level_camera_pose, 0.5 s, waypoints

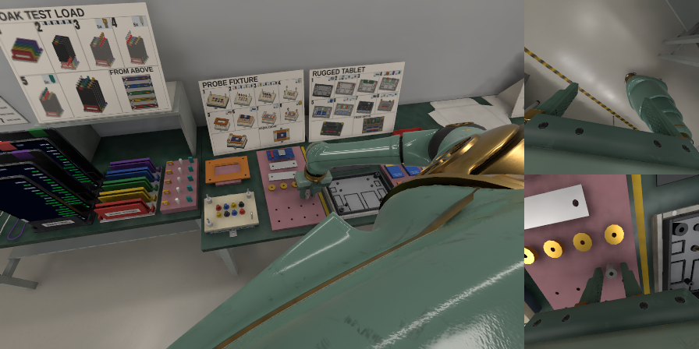R 166 659 399, 0 100 0, 99 0 17, 31. L -545 426 -141, 0 100 0, 79 0 62, 110. Base. Head -38 53. Camera 680, 0 80 60, 100 0 0
R541665350500600500599500517031 L364607215500600500579500562110 B500500500 E500500

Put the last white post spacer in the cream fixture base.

R541665350500600500599500516000 E501500
